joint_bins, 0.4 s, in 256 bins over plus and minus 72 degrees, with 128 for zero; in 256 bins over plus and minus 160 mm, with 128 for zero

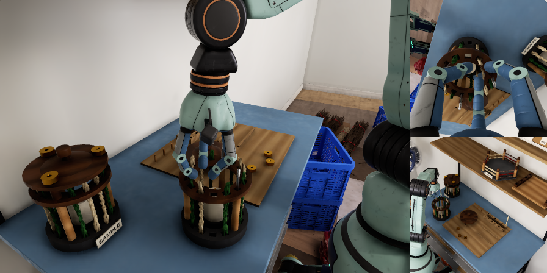R joints -40 -5 113 -9 59 42, 295 234 992, 5 4 -100, 100 2 5, 23, tips 0 -19 146, 17 10 146, -17 10 146. Torso joints 154. Base. Camera 103 558 1258, 44 -77 -47, -87 -50 0

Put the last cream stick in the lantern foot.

147 126 128 132 128 91 41 128 128 128 128 128 128 128 128 128 128 128 128 128
